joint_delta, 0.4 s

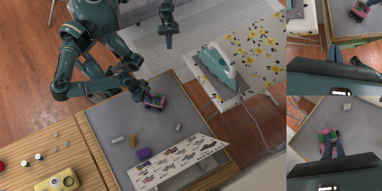R joints 111 65 -114 117 -110 52 45, 520 -253 92, 58 17 -79, 27 -96 0, 15. L joints 73 48 -64 124 -108 69 23, 453 72 129, 42 -50 -75, -77 -63 -1, 3. Torso joints 238. Base. Camera 779 -800 1391, -21 38 -90, 86 51 1

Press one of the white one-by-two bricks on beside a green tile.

R491498498497490493505485 L500500500500500500500504 B500500500
